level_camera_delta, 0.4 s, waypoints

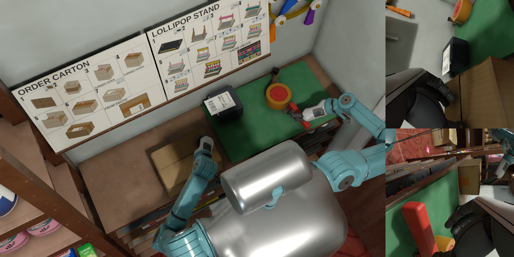R 371 1565 816, -32 74 59, -88 0 -47, 45, tips 15 17 124, 21 77 125, 4 76 125. L -56 1517 633, -43 87 26, -39 8 -92, 38, tips 15 -20 124, 21 -73 125, 4 -73 125. Base. Camera 1648, -5 90 43, 100 5 0

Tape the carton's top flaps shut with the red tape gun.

R499503501499500499495t500504500i500497500m500496500 L498508498499500500489t501492499i500505499m500502499 B500500500
